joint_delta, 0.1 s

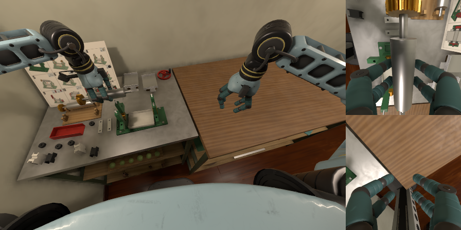R joints 89 73 -74 128 -81 102 -5, 371 -265 215, 0 0 -100, -51 -86 0, 32, tips 19 -24 131, 19 24 131, -19 24 131, -19 -25 131. L joints 119 49 -115 101 -76 81 54, 500 224 201, 8 1 -100, 99 12 8, 32, tips 19 24 129, 19 -25 131, -19 -24 131, -19 24 131. Torso joints 711. Base. Head -8 56. Camera 125 -9 558, 55 -8 -83, -14 -99 0

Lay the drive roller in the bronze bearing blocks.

R500502500501500499500499t500499500i500500500m500501500r500499499 L490404519489550498576485t500470486i500547469m500547469r500454470 B500500500
